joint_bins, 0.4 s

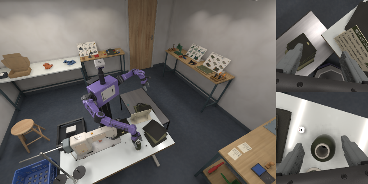R joints 91 16 62 56 74 56 30, 711 -134 109, 42 1 -91, 3 -100 0, 80. L joints 135 99 74 131 43 122 4, 408 402 373, 41 11 -91, 26 -96 0, 80. Torso joints 774. Base. Camera 1081 -617 1359, -47 59 -66, 77 64 1

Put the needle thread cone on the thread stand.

125 126 128 123 129 127 126 217 128 128 128 128 128 128 128 217 128 128 128 128
